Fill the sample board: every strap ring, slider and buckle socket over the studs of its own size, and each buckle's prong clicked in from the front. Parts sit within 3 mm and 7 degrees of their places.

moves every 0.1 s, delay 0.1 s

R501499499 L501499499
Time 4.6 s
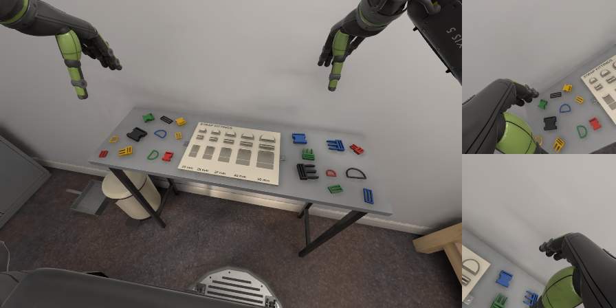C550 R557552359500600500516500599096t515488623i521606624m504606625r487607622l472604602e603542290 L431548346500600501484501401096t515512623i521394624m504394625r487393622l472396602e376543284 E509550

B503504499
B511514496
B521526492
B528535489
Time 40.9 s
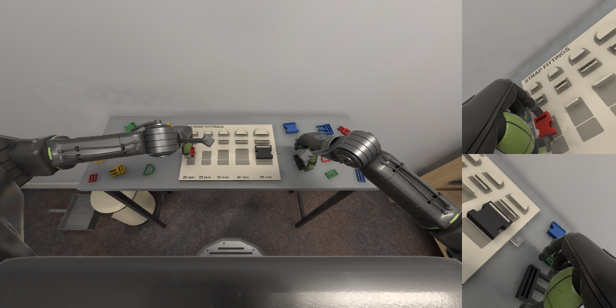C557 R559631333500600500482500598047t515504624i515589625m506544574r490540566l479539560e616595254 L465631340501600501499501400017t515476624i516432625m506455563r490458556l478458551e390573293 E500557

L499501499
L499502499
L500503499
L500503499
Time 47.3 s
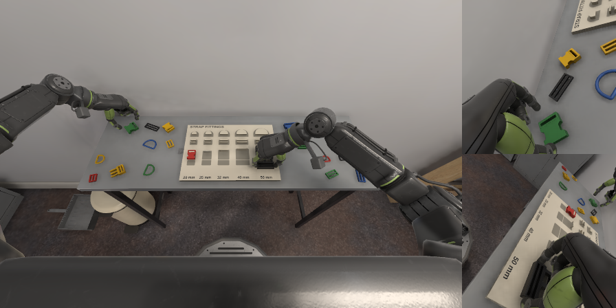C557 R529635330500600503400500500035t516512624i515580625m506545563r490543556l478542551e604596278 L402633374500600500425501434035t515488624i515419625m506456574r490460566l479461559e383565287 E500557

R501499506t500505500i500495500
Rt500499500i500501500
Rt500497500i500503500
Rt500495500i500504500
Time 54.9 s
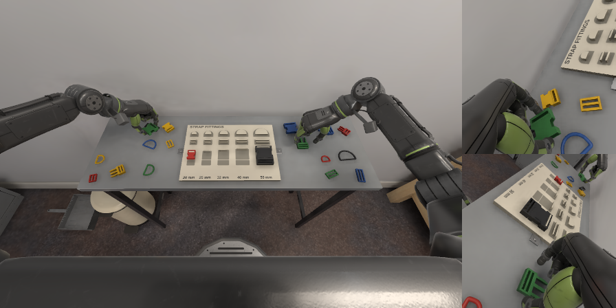C557 R567631350500600500400500498033t515514624i515580625m506544574r490540566l478539560e608586282 L430628363500600500443501418021t515479624i516429625m506456565r490460557l479460552e377558281 E500557

L558500479500484500500
L560498479500483500500
L561499479500483500500t503481495r499498499l500499499
L562499479500483500500
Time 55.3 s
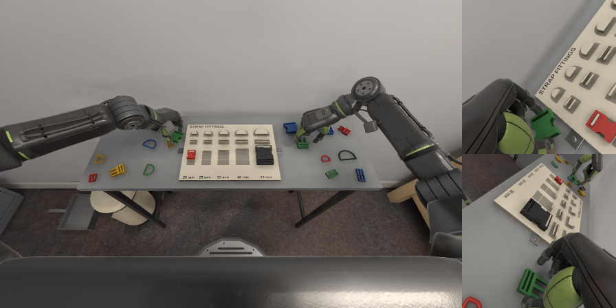C557 R567631350500600500400500498033t515514624i515580625m506544574r490540566l478539560e608586282 L459628352501600500466500406021t515479624i516429625m506455563r490459557l478459552e386569290 E500557

L561500478500484500500
L557501479500485501500e551521532
L549503482501486501500e550517526
L537503486501489500500
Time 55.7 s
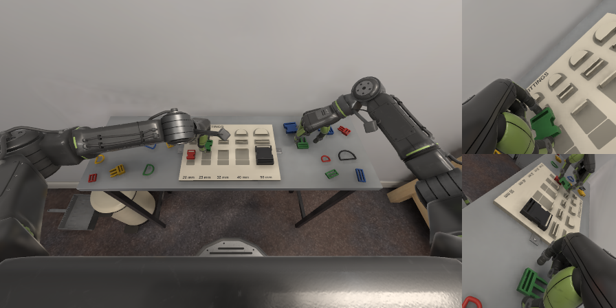C557 R567631350500600500400500498033t515514624i515580625m506544574r490540566l478539560e608586282 L484629343501600500489500401021t516479624i516429625m506455563r490457556l478458551e407578303 E500557

L524502490500494500500
L513501494500497500500
hold
hold
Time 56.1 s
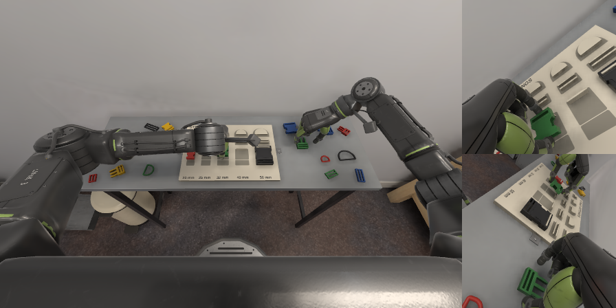C557 R566631350500600500400500498033t515514624i515580625m506544574r490540566l478539560e607586282 L494630340502600501498501400021t516478624i516429625m506455563r490457556l478458551e415581305 E500557

hold
hold
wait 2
R498498499 L498499499
hold
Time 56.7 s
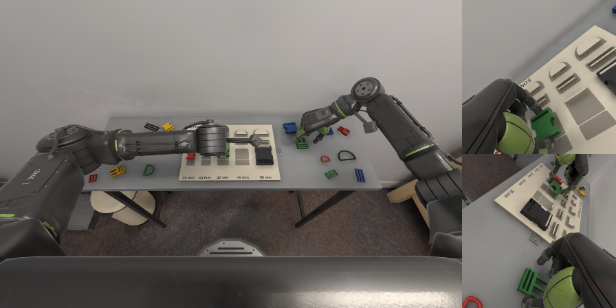C557 R566631350500600500400500499033t515514624i515580625m506544574r490540566l478539560e607586282 L494630340501600501498501400021t516478624i516429625m506455563r490457556l478458551e415581305 E500557

R498498499 L498499499
hold
L499499499500499500500
hold
